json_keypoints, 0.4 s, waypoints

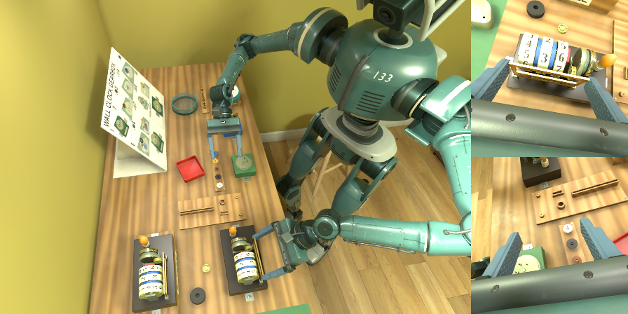R 456 -172 117, 40 72 -58, 87 -49 -1, 80. L 573 163 101, 64 -32 -70, -44 -90 0, 102. Base. Camera 820 343 912, -38 -48 -79, -80 60 2
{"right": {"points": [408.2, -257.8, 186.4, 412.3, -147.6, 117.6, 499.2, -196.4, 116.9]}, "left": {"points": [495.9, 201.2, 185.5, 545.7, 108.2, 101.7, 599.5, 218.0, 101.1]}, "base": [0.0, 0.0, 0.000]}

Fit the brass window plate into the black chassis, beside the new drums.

{"right": {"points": [408.2, -257.8, 186.3, 412.2, -147.6, 117.6, 499.2, -196.4, 116.9]}, "left": {"points": [496.0, 201.3, 170.2, 547.3, 111.3, 86.5, 598.1, 215.2, 85.8]}}
